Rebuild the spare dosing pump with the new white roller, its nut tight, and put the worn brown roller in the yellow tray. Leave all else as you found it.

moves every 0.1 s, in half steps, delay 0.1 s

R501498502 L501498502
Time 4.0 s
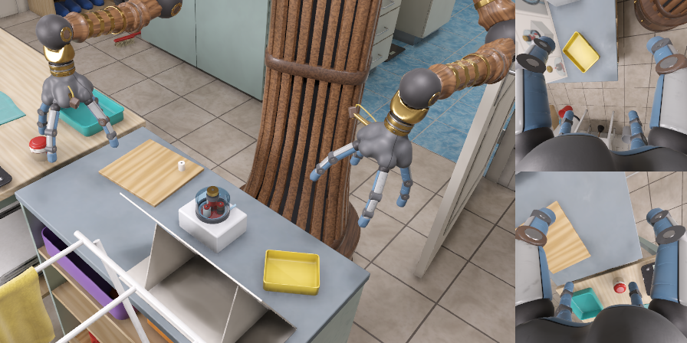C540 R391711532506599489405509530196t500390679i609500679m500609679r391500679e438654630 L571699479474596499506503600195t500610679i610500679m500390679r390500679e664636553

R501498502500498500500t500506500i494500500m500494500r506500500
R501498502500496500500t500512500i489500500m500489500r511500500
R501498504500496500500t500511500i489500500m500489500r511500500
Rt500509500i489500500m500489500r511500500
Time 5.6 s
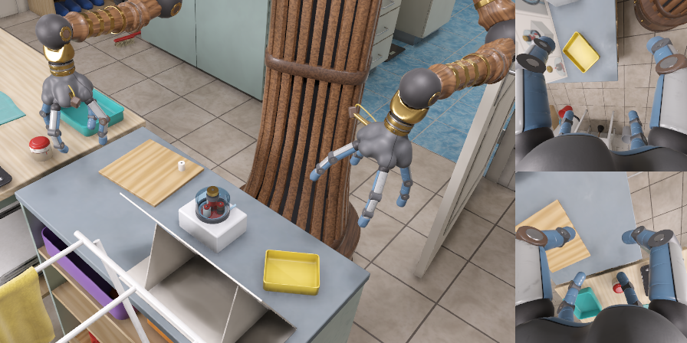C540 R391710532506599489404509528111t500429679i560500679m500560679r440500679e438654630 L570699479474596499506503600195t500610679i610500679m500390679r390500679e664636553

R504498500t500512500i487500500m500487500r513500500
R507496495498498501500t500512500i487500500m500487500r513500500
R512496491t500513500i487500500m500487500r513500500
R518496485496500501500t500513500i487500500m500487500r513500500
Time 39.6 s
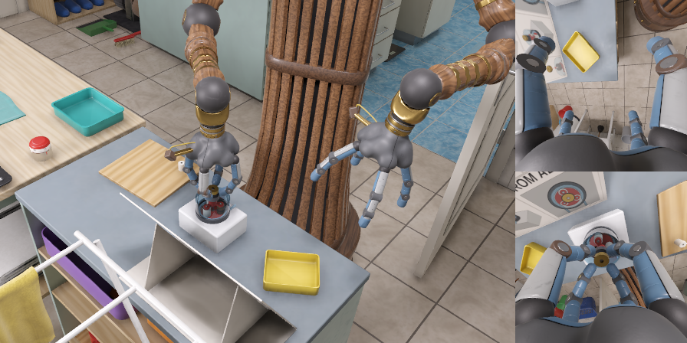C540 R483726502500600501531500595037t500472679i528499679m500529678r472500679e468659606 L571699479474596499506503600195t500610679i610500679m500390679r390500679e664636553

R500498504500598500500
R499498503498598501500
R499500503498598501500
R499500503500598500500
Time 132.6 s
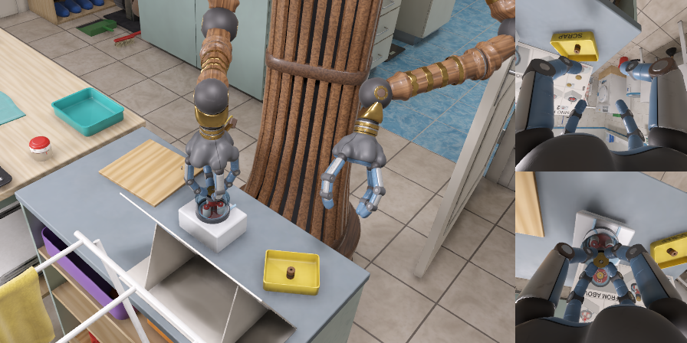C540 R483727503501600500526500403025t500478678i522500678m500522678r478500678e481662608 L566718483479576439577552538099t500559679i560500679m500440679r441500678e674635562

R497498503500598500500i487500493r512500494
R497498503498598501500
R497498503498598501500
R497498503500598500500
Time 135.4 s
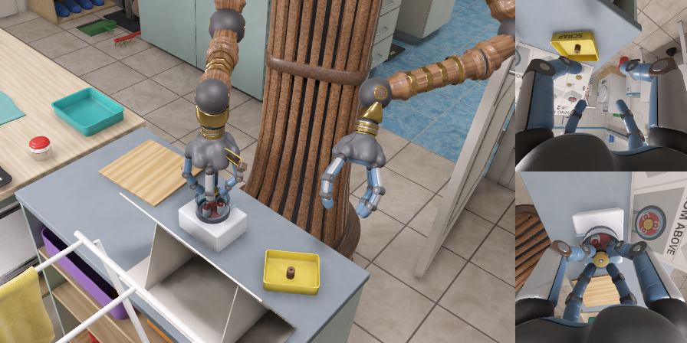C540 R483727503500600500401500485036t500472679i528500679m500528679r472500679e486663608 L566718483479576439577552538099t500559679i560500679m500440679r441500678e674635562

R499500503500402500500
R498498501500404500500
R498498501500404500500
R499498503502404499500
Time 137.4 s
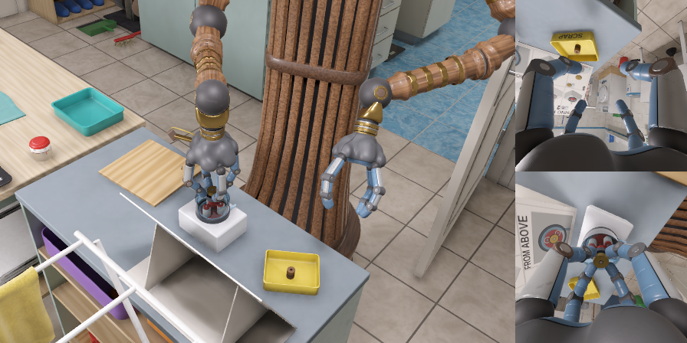C540 R483728503500600501589500546029t500476679i524500679m500524679r476500680e472660607 L566718483479576439577552538099t500559679i560500679m500440679r441500678e674635562

R499500503500514500500t500504500i495500500m500499499r501500499
R499500503498536501500t500499500i499500500m500498499r502500499
R499500503498556501500t500504498i493501496m499491496r509500496
R499500503499578498500t500508495i486501492m499483492r517500492
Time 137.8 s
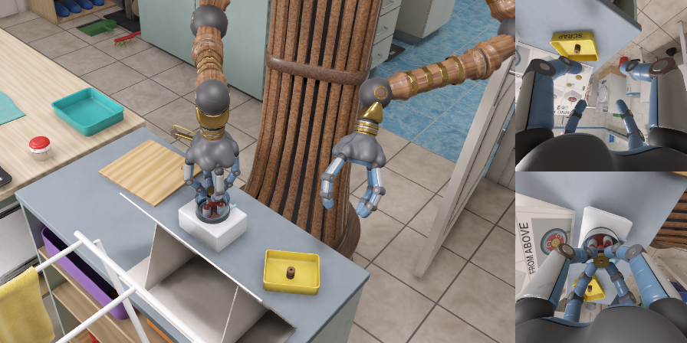C540 R483728503499600500596500529028t500477679i522499680m501524679r476500679e473661607 L566718483479576439577552538099t500559679i560500679m500440679r441500678e674635562

R499498503499594498500t500513493i481501489m499479489r522500489
R499498503500598500500
R499498503500598500500r520500490
R499498503500598500500
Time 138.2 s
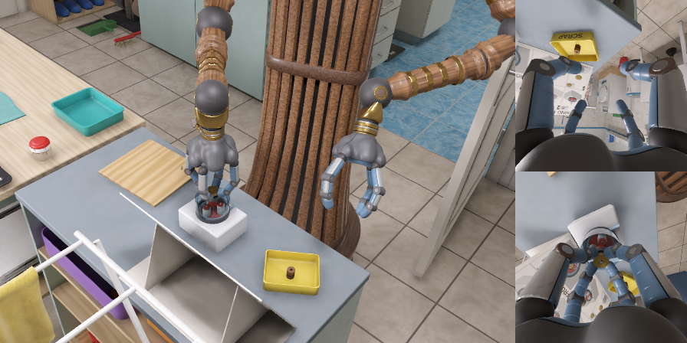C540 R483728503501600500587500452024t500479678i521499678m501522679r478500679e478662608 L566718483479576439577552538099t500559679i560500679m500440679r441500678e674635562

R499498503500598500500
R497498503500598500500m498481490
R497498503500598500500
R499498503500598500500
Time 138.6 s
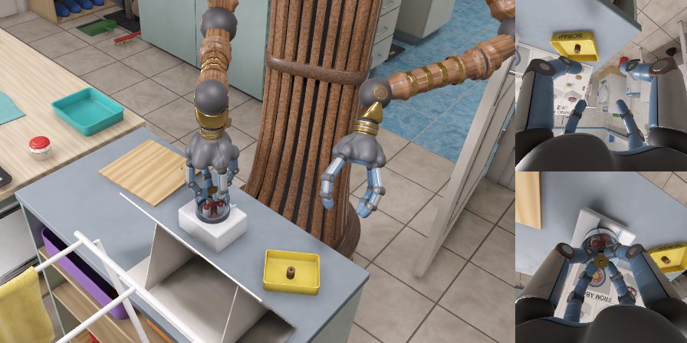C540 R483728503501600500530500405024t500479678i522499678m501522679r478499679e481662608 L566718483479576439577552538099t500559679i560500679m500440679r441500678e674635562

R499498503500598500500
R497498503500598500500
R497498503500598500500
R497498503500598500500
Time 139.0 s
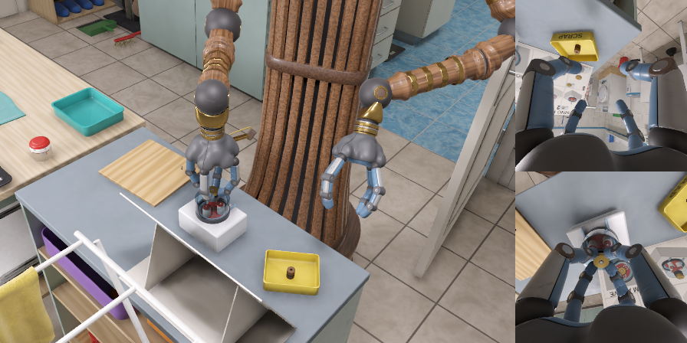C540 R483728503500600500456500410024t500478678i522499678m501522679r478499679e484662608 L566718483479576439577552538099t500559679i560500679m500440679r441500678e674635562

R497498503500596500500
R497498503500594500500e500498494
R497498503500594500500
R497498503500594500500
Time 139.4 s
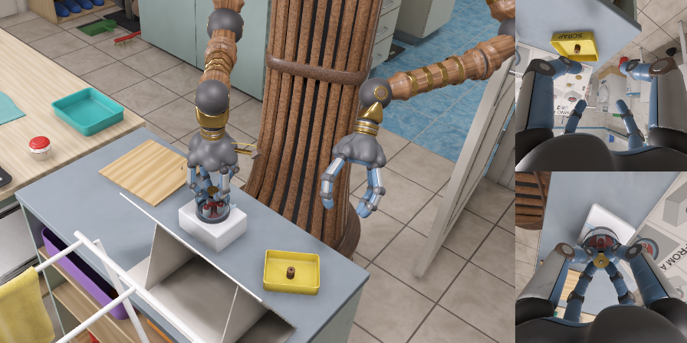C540 R483728503500600500407500462024t500478678i521499678m501522679r478499679e485663608 L566718483479576439577552538099t500559679i560500679m500440679r441500678e674635562

R497498503500594500500
R497498503500594500500i481502489
R497498503498594501500
R497498503498594501500
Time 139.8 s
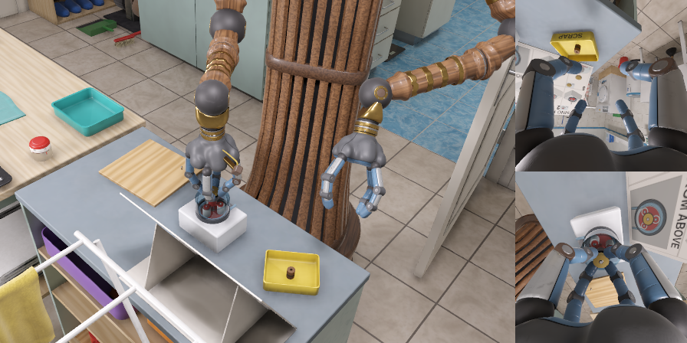C540 R483728503500600500403500525024t500478678i521499678m501521679r478499679e486663607 L566718483479576439577552538099t500559679i560500679m500440679r441500678e674635562

R497498503500594500500
R497498503500594500500i481507489m494482490r519498489
R497498503500594500500
R497498503500568500500
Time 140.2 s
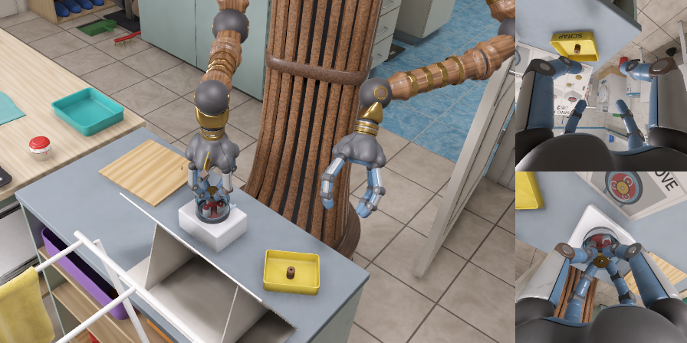C540 R483728503500600500451500587024t500478678i521496678m503521679r478502679e489663607 L566718483479576439577552538099t500559679i560500679m500440679r441500678e674635562

R500498504500530500500i482508490m492482490r519495489
Ri483508490r519492489
hold
hold
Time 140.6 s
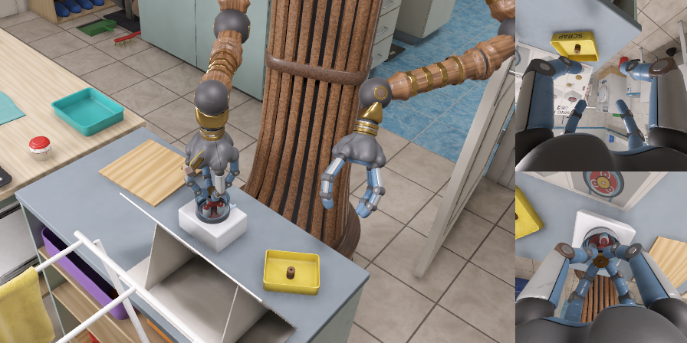C540 R483728503500600500463500593023t500478678i521497678m503521678r478503679e490663607 L566718483479576439577552538099t500559679i560500679m500440679r441500678e674635562

R497498503501510502500i482509490m492483491r519491490
R497498503500526500500
R499498503500536500500
R499498503500538500500m492483491r519490489
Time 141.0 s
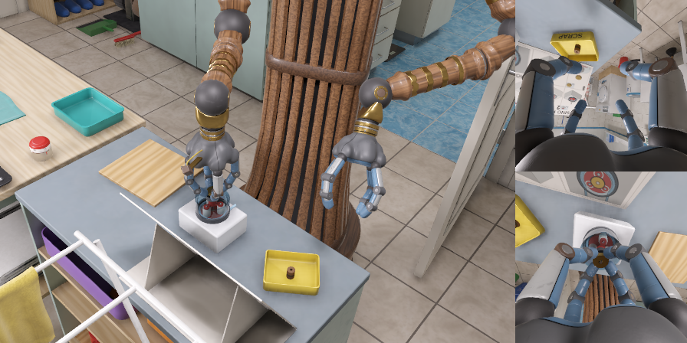C540 R483728503500600500478500597023t500478678i521499678m502521678r478502679e490663607 L566718483479576439577552538099t500559679i560500679m500440679r441500678e674635562

R499498503500528500500
hold
hold
Ri483505491m494483491r519494490
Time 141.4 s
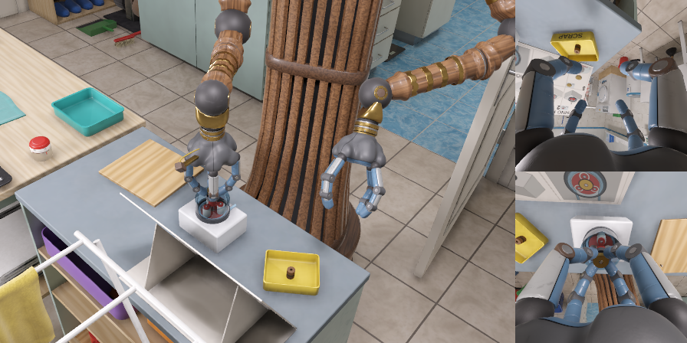C540 R483728503500600501489499599024t500478678i521498678m502521678r478501679e490663607 L566718483479576439577552538099t500559679i560500679m500440679r441500678e674635562

Rt500506497i492504496m496492496r509496496
Rt500499500i500501500m499500500r500501500
Ri501500500m500501500r499500500
Rt500498500i501501500m499502500r498499500
Ri502501499m499502499r498499499
Rt500497499i503501499m499503499r497499499
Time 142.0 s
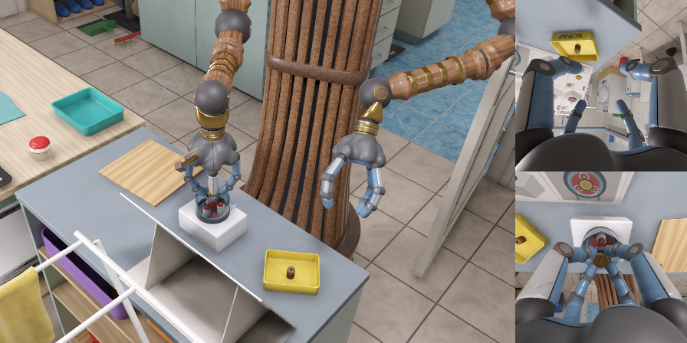C540 R483728503500600501490499599028t500476679i523498679m502523679r476501679e490663607 L566718483479576439577552538099t500559679i560500679m500440679r441500678e674635562

Rt500491500i510501500m499510500r490499499
Rr491499500
Ri507501501m499507501r494499501
hold
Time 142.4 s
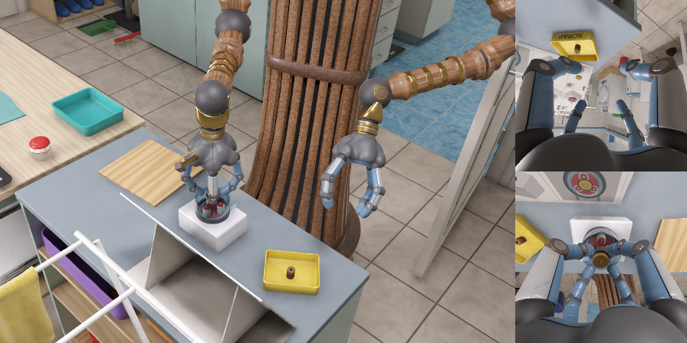C540 R483728503500600501490499599046t500467678i532499678m501532679r467500679e490663607 L566718483479576439577552538099t500559679i560500679m500440679r441500678e674635562

R499488503
R499470503i502500500m500501500r499500500
R499458509496498501500t500494500i507500500m500507500r494500499
R499450520490492502500t500488500i512500500m500512500r488500499
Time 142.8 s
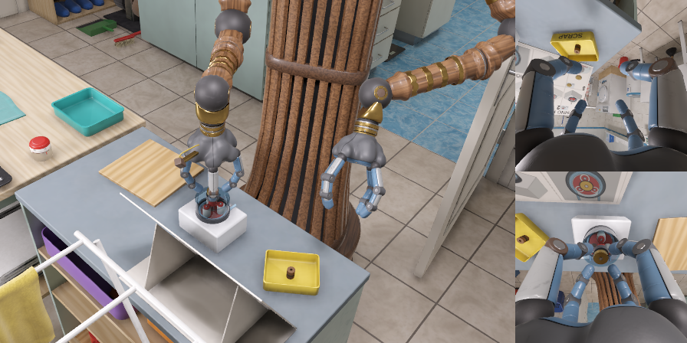C540 R483722503499600499489501599049t500465679i534500678m500534679r466500679e490663608 L566718483479576439577552538099t500559679i560500679m500440679r441500678e674635562

R502454533484484502500t500484500i516500500m500517500r483500500
R503460546480478503500t500482500i518500500m500518500r481500500
R503468552476476505500t500485500i517500500m500517500r483500500
R505474552475474507500
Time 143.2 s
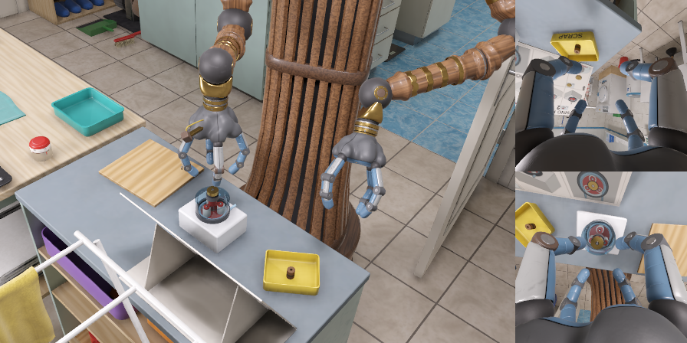C540 R483713511498599483474516595090t500445679i554500679m500554679r446500679e492668625 L566718483479576439577552538099t500559679i560500679m500440679r441500678e674635562

R505480552476474509500
R505482552474474510500r498500500
R505484552474474510500
R503484552475474512500
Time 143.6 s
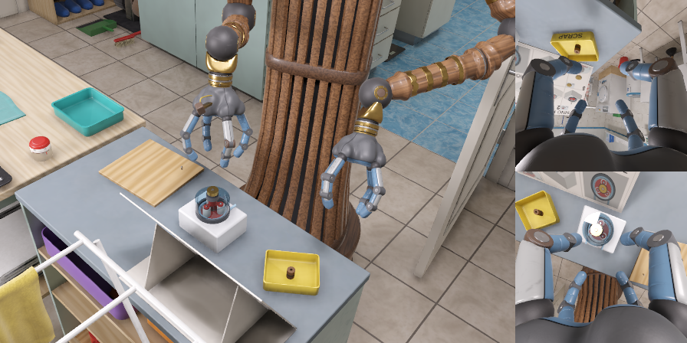C540 R484709521497593464455531584100t500441679i560500679m500560679r440500679e494670647 L566718483479576439577552538099t500559679i560500679m500440679r441500678e674635562

R503486552475476514500
R505488552473476514500
R504488550474476516500
R503490548476478516500
